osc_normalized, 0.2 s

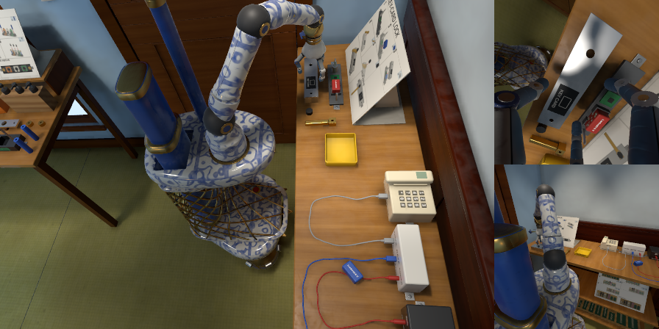R 388 351 72, 1 0 -100, 100 -3 1, 95, tips 0 -56 147, 48 28 147, -48 28 146. Base. Camera 362 -739 1097, -18 52 -84, 98 8 -16

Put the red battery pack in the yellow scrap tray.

[0.064, -0.033, 0.152, 0.003, -0.004, -0.288, -0.30, 0.000, 0.020, 0.000, -0.011, -0.011, 0.001, 0.024, -0.009, 0.000, 0.000, 0.000, 0.000]
